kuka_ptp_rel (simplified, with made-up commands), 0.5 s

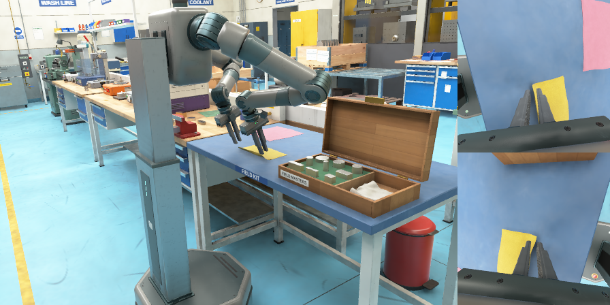R joints 56 36 -119 137 16 -90 22, 341 -157 52, 34 1 -94, -94 -4 -34, 16. L joints 70 11 -133 132 -151 89 51, 336 65 55, 34 2 -94, 94 3 34, 16. Torso joints 918. Base. Camera -630 -1523 566, 48 83 -30, 86 -51 -5

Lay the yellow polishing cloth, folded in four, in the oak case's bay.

R: PTP_REL {A1 8.94, A2 -0.41, A3 3.45, A4 -3.41, A5 21.30, A6 8.89, A7 -14.09}
R: GRIP(24.8)
L: PTP_REL {A1 5.88, A2 3.72, A3 3.43, A4 0.94, A5 12.74, A6 -7.86, A7 -15.89}
L: GRIP(18.7)
